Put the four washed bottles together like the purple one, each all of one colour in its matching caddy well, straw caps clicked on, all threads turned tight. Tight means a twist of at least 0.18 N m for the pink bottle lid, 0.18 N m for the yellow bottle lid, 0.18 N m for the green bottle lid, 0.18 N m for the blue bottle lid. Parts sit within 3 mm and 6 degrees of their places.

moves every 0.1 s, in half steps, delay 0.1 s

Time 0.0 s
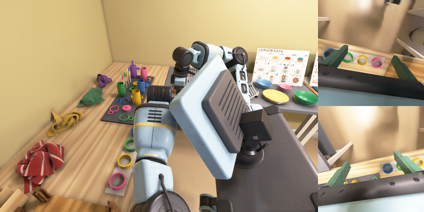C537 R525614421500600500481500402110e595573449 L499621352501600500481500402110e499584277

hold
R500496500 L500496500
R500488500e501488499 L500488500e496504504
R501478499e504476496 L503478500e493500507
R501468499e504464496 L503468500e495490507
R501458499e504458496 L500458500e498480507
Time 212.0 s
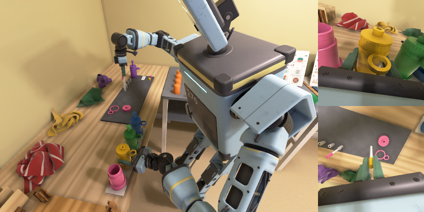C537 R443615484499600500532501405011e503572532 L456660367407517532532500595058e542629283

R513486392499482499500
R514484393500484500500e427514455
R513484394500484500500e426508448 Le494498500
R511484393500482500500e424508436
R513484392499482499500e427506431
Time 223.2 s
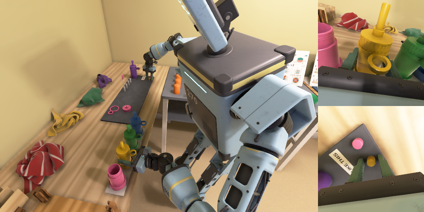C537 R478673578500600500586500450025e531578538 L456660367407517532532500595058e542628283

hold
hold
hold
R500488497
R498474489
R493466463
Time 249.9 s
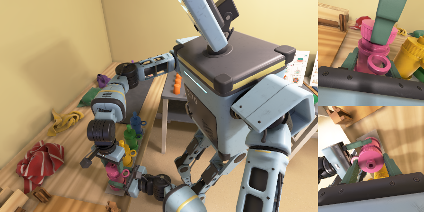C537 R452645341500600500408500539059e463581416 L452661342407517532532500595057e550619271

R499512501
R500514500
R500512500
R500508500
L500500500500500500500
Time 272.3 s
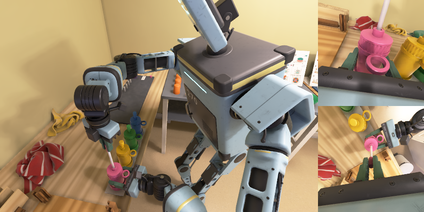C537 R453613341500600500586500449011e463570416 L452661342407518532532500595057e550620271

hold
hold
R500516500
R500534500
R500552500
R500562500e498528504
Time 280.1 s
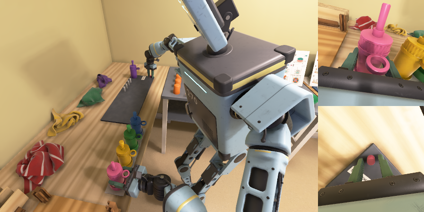C537 R481672591500600500576500435036e522580537 L452661342407518532532500595057e550619271

hold
R500500500500500500473
R500500500
hold
hold
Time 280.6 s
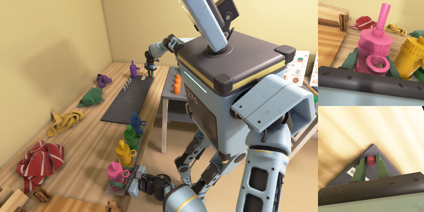C537 R481673591500600500576500436020e522580537 L452661342407518532532500595057e550620271

hold
hold
R500484497
R499468490
R495458467e551482508
R489450443
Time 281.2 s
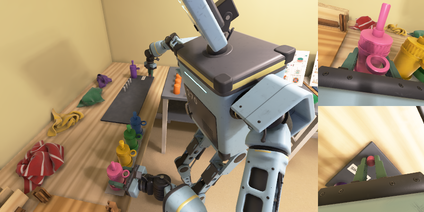C537 R480667587500600500576500435019e529577538 L452661342407518532532500595057e550620271

R486452421
R485462406
R483472397
R483478394497500500500
R483482394e520486498
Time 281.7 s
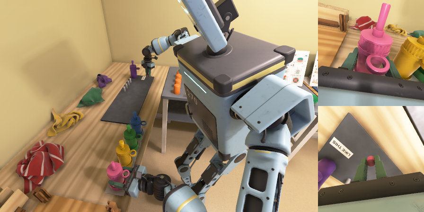C537 R476656562500600501576501436019e541568538 L452661342407517532532500595057e550620271

R482484393e510492499
R482484393e500496500
R482486393
R482486393
R483486394
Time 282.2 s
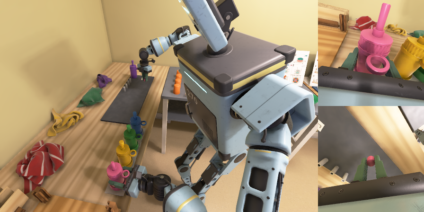C537 R471652533500600501576500435019e541566538 L452661342407518532532500595057e550619271

R484484396
R482484393e467512503
R483486394
R481486396
R483486397
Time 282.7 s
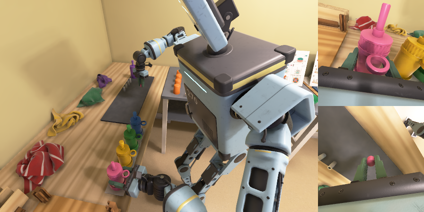C537 R466648503500600501576500435019e529569538 L452661342407518532532500595057e550620271

R481484396
R482484393
R481484396
R481484396
R481486396
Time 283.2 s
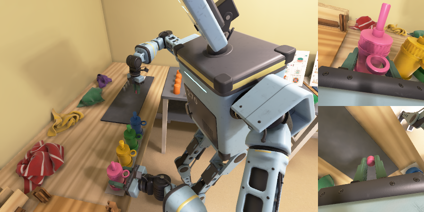C537 R461644477500600501576500435019e512573535 L452661342407518532532500595057e550620271

R483486394
R483484397e405520445
R483484397e408512440
R481484396
R481486396
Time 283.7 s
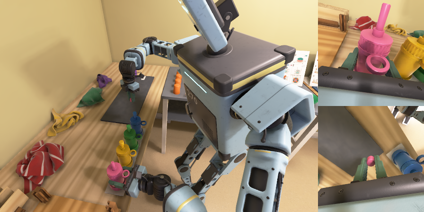C537 R456639448500600501576500436019e485579521 L452661342407518532532500595057e550620271

R483486394499500501500
R481484396
R481484396e437500406
R483486394e443488403
R484486396e451486401
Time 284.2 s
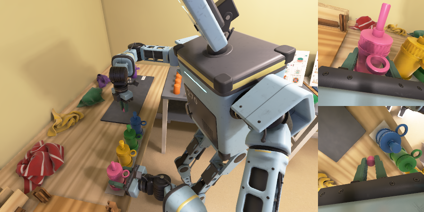C537 R451635415500600500576500435019e461580491 L452661342407518532532500595057e550620271

R484484396e460492399
R486484394e469494399
R490484393e477494397
R491484395e484492399
R494484395e490490396
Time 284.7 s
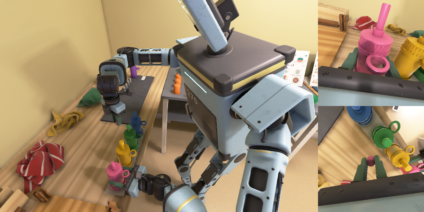C537 R447630386500600500576500435019e453578462 L452661342407518532532500595057e550619271

R500488395e498494397
R504484394e507492397
R510484394e514490396
R517488396e521490398
R520490399e528490400
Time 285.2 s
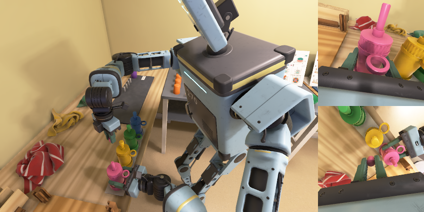C537 R449626359500600500576500435019e455576438 L452661342407517532532500595057e550620271

R519494413
R513502434
R508510461
R502516485
R499512499
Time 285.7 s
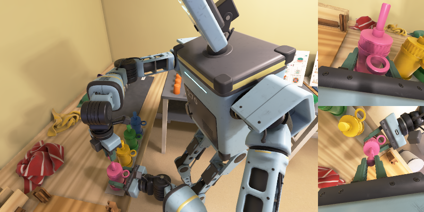C537 R453627341500600500576500436019e462575417 L452661342407517532532500595057e550620271

R500506500
R500502500
hold
hold
R500508500
R500518500
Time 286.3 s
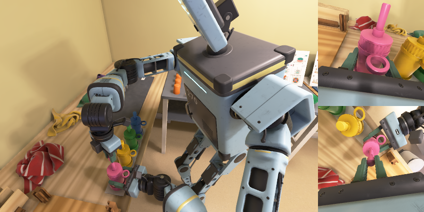C537 R453628341500600500576500435019e462576417 L452661342407518532532500595057e550620271

R500522500
R500520500
R500516500
R500512500
R500512500
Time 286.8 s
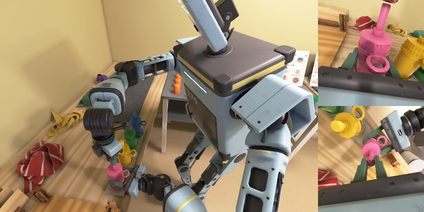C537 R453634341500600500576500435019e462579417 L452661342407518532532500595057e550620271

R501514499
R501518499
R500522500
R500522500
R501522501
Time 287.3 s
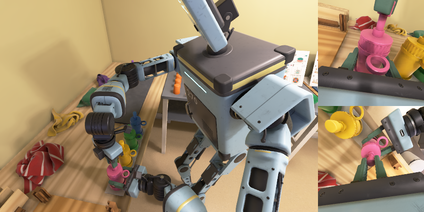C537 R453637341500600500576500435019e463581417 L452661342407518532532500595057e550620271

R501524501
R500522500
R500514500
R501504501
R500494500
